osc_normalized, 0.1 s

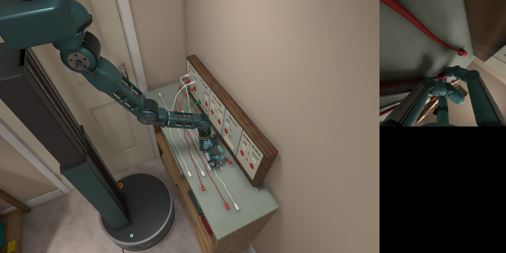R 492 -237 857, 15 -76 -64, 12 -62 77, 21, tips 0 30 106, 11 6 150, -13 8 152. Base. Camera 151 -727 1864, 23 59 -77, 92 -39 -2

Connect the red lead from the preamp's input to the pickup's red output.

[0.000, 0.000, 0.019, 0.000, 0.000, 0.000, 0.91, 0.000, 0.000, 0.000, 0.000, 0.000, 0.000, 0.000, 0.000, 0.000, 0.000, 0.000, 0.000]
